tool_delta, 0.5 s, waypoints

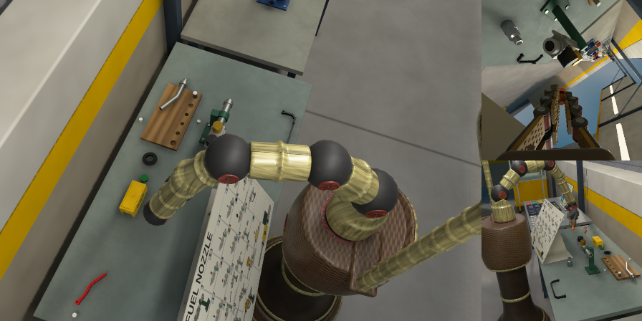R 8 1289 661, 52 27 81, -62 -54 58, 7. Base. Camera 1556, 8 89 45, 100 -9 0

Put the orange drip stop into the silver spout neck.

R593443488463480434493 B500500500
